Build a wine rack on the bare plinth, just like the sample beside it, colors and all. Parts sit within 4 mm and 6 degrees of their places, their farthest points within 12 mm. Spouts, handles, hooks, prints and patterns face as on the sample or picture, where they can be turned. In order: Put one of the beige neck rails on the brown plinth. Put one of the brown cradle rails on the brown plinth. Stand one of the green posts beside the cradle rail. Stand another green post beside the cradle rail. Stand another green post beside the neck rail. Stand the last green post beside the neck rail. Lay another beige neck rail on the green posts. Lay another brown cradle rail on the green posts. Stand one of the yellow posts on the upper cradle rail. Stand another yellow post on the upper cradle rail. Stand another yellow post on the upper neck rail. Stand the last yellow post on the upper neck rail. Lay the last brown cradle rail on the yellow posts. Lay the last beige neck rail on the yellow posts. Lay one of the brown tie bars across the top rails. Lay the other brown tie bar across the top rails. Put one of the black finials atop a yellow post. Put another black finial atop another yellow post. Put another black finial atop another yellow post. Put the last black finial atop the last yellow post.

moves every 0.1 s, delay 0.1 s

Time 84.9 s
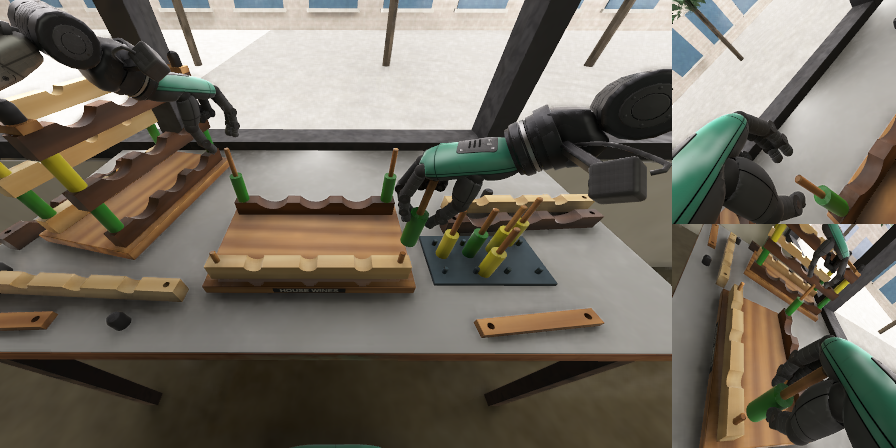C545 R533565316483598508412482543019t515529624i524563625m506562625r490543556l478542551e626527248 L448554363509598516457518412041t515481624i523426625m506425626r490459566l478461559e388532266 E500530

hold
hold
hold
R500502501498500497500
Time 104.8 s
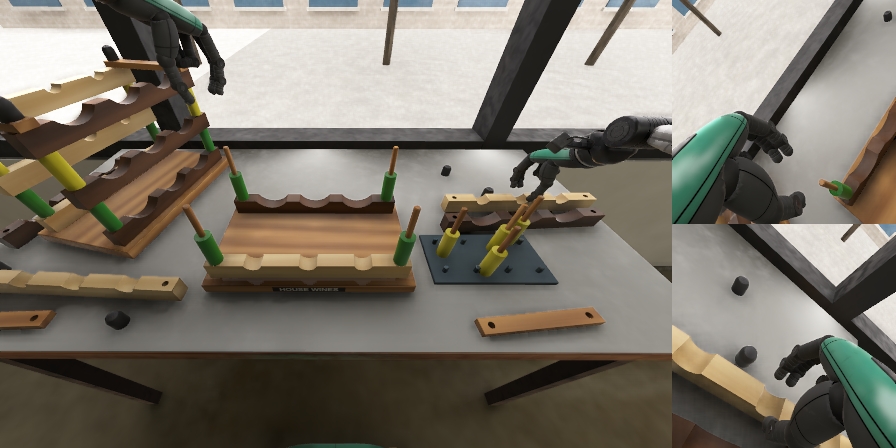C545 R622593370500600500498500600040t515519624i524574626m506575625r490540566l478539560e617528264 L448533362499600500456499410041t515481624i523426625m506425626r490459566l478461559e398521275 E500530

R500522500t500505500i500497500m500497500r500500499l500500499
R499517500t499497501i500502501m500500501r500500501l500500501
R500509500i500502500
Rt500497500
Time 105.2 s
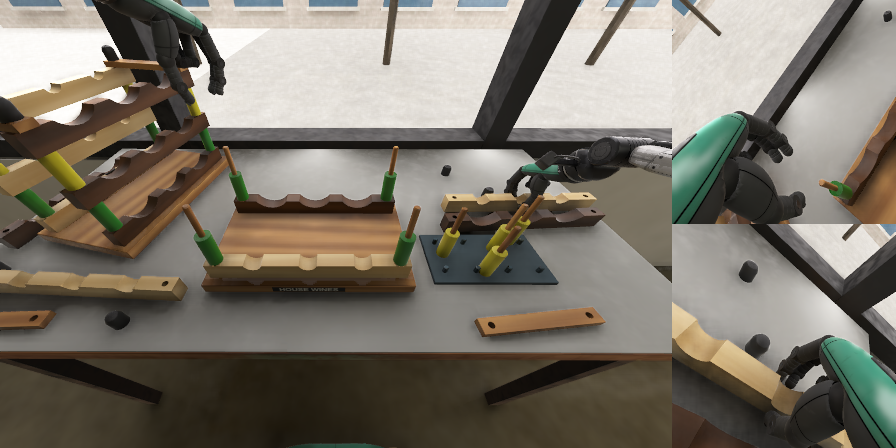C546 R621602370500600500498500600033t515524624i524571626m506572625r490540565l479539559e617532265 L448533362499600500456499410041t515481624i523426625m506425626r490459566l478461559e398521275 E500530

hold
hold
Rt500504500i500497500m500497500
Rt500505500i500495500m500495500
Rt500505500i500495500m500495500
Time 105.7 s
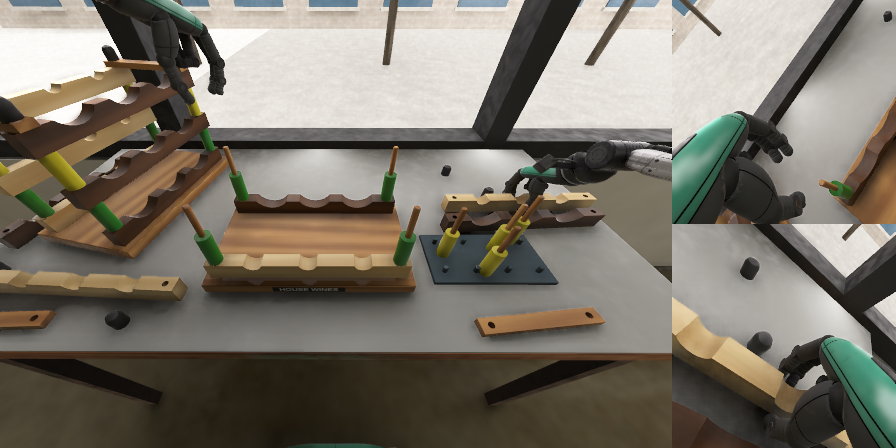C546 R621603370500600500498500600033t515523624i524571625m506571625r490540566l479539560e617532265 L448533362499600500456499410041t515481624i523426625m506425626r490459566l478461559e398521275 E500530

Rt500504500i500495500m500495500
Rt500504500i500495500m500495500
Rt500499500i500495500m500499500
Rt500508498i499496499m500496498r500500499l500500499
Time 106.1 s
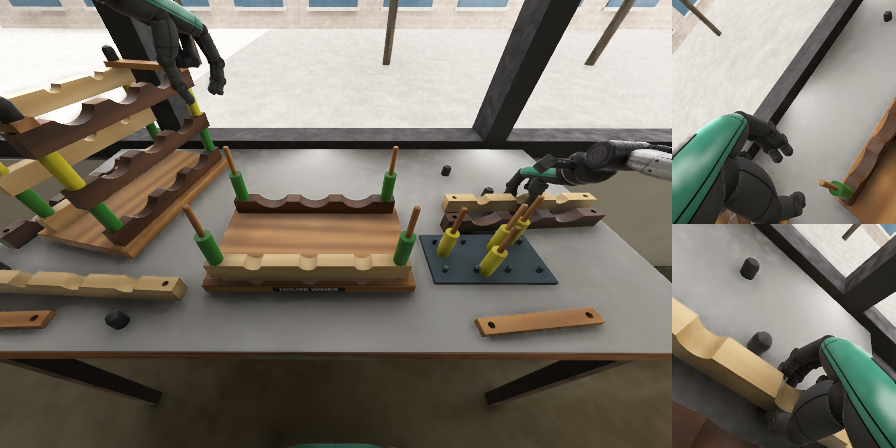C546 R621603370500600500498500600025t515526625i524566626m506566626r490540566l479539560e617532265 L448533362499600500456499410041t515481624i523426625m506425626r490459566l478461559e398521275 E500530

Rt501518495i499493498m500493497r500500497l501500497
Rt502526491i498490496m500490495
Rr500500497l501501497
Rt503524492i498488496m499488496r500500497l501500497
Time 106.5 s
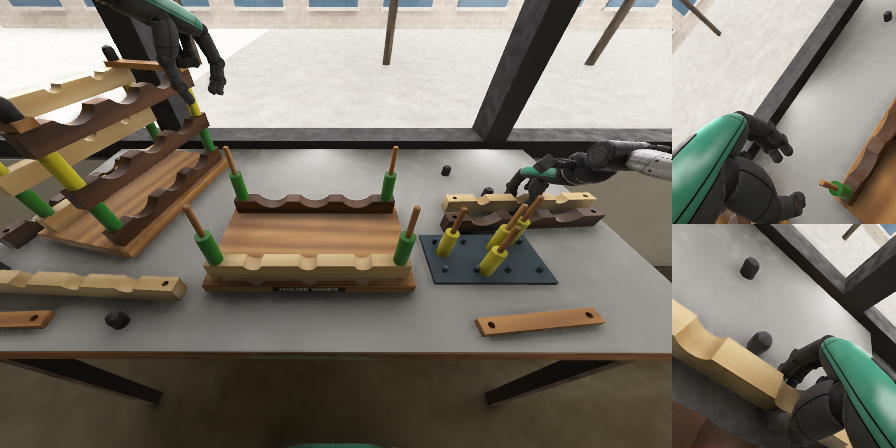C546 R622603370500600500498500600023t515528624i524565625m507565625r490540564l479539557e617532265 L448533362499600500456499410041t515481624i523426625m506425626r490459566l478461559e398521275 E500530

Rl500500498
R500498499r500500497l500500498
R500492499
R499484499r500501497l500501498e501491498
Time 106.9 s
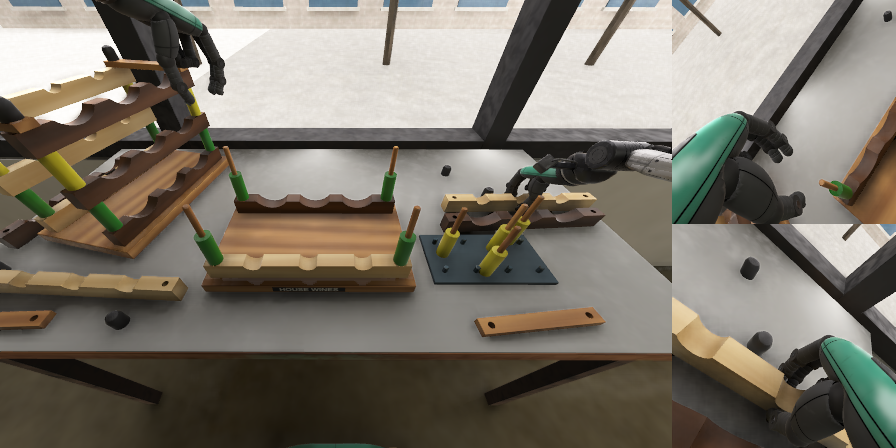C546 R621603370500600500498500600022t515528624i523565625m506565625r490540560l479539555e617532265 L448533362499600500456499410041t515481624i523426625m506425626r490459566l478461559e398521275 E500530

R494469498e503484494
R487457495
R477448490t502524492r500501498l500501498
R469444487
